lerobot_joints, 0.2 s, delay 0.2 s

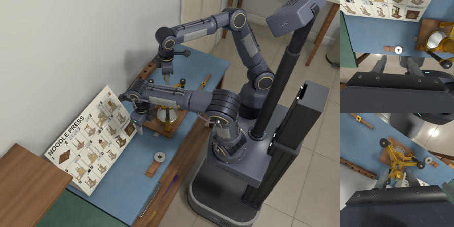R joints -34 41 20 65 -26 93 -161, 427 78 1119, 0 -1 -100, -57 82 -1, 50. L joints -21 6 -29 97 -18 76 -4, 397 323 1070, 0 0 -100, 0 -100 0, 60. Torso joints 498. Base. Camera -28 857 2077, 29 -51 -81, -87 -48 -1
{"right_j1.pos": -33.9, "right_j2.pos": 40.8, "right_j3.pos": 20.4, "right_j4.pos": 65.5, "right_j5.pos": -25.9, "right_j6.pos": 92.6, "right_j7.pos": -160.8, "right_grip.pos": 45, "left_j1.pos": -21.4, "left_j2.pos": 6.0, "left_j3.pos": -28.9, "left_j4.pos": 96.7, "left_j5.pos": -17.5, "left_j6.pos": 76.1, "left_j7.pos": -3.6, "left_grip.pos": 55, "t1.pos": 498.1, "forward.pos": 0.0, "left.pos": 0.0, "turn_left.pos": 0.0}

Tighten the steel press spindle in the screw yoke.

{"right_j1.pos": -32.9, "right_j2.pos": 40.9, "right_j3.pos": 22.0, "right_j4.pos": 65.7, "right_j5.pos": -26.4, "right_j6.pos": 92.6, "right_j7.pos": -167.4, "right_grip.pos": 9, "left_j1.pos": -21.4, "left_j2.pos": 6.0, "left_j3.pos": -28.9, "left_j4.pos": 96.7, "left_j5.pos": -17.5, "left_j6.pos": 76.1, "left_j7.pos": -3.6, "left_grip.pos": 55, "t1.pos": 498.1, "forward.pos": 0.0, "left.pos": 0.0, "turn_left.pos": 0.0}
